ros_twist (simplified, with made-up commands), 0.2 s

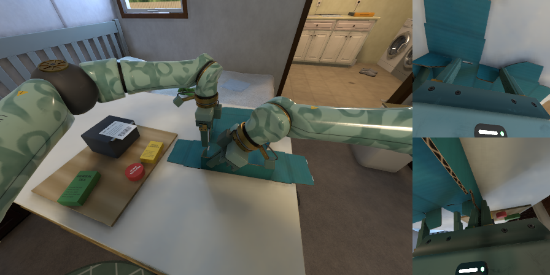R 513 59 41, -3 61 -79, -100 -3 2, 3. L 634 101 37, -1 -2 -100, 100 5 -1, 87. Base. Head 14 42. Camera 241 -1 389, 71 20 -67, 25 -97 -2

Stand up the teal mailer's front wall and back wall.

right_twist: {linear: {x: 0.000, y: 0.000, z: 0.000}, angular: {x: 0.00, y: 0.00, z: 0.00}}
right_gripper: {position: 0.000}
left_twist: {linear: {x: -0.059, y: -0.001, z: 0.063}, angular: {x: -0.17, y: 0.07, z: -0.01}}
left_gripper: {position: 0.084}
cmd_vel: {linear: {x: 0.000, y: 0.000}, angular: {z: 0.00}}
head: {pan: 0.00, tilt: 0.00}
